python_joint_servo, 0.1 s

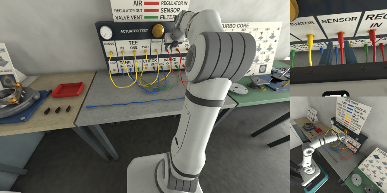R joints 14 13 78 14 46 -20, 699 -123 1061, 70 0 -72, 0 -100 0, 23. Torso joints 243. Base. Camera 5 138 1278, 72 -10 -69, -14 -99 0
arm.servo_j([0.248, 0.230, 1.366, 0.240, 0.805, -0.354])
arm.gripper.move(0.023)
torso.move(0.243)
base.move(0.000, 0.000, 0.000)

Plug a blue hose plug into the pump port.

arm.servo_j([0.227, 0.128, 1.467, 0.283, 0.819, -0.419])
